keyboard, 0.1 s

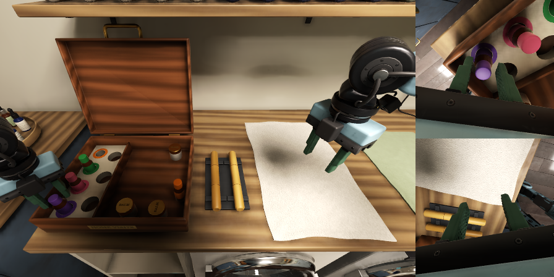R 258 305 272, 0 100 0, 43 0 -90, 50. L -392 415 234, 0 100 0, 75 0 66, 37. Base. Head 0 42. Camera 502, 0 67 74, 100 0 0

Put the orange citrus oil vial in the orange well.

L> d5 r16 w1
